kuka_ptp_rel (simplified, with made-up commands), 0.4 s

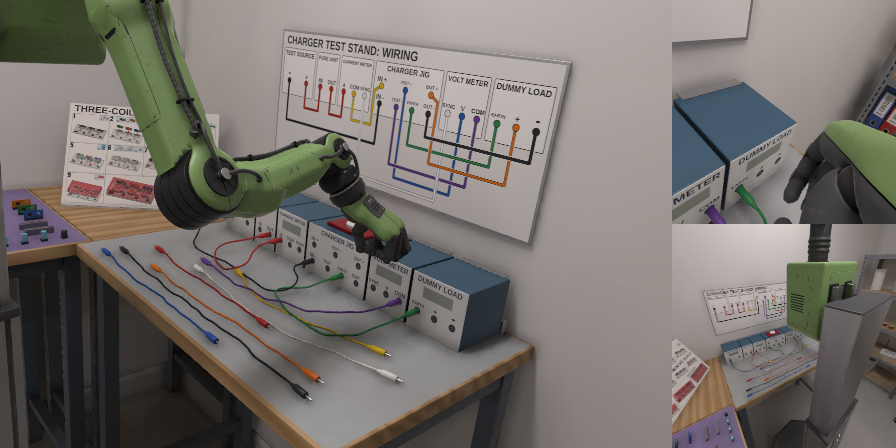R joints -5 33 104 -77 89, 456 -409 152, 28 11 -95, 28 -96 -3, 7, tips 17 31 106, 18 63 108, 7 43 74, -10 40 66. Torso joints 919. Base. Camera -408 -937 536, 77 56 -31, 62 -78 11

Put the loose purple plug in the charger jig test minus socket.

PTP_REL {A1 -0.09, A2 -0.06, A3 0.09, A4 0.03, A5 0.04}
GRIP(6.8)
SET_base({forward -16.4, left -0.7, turn_left 5.04})
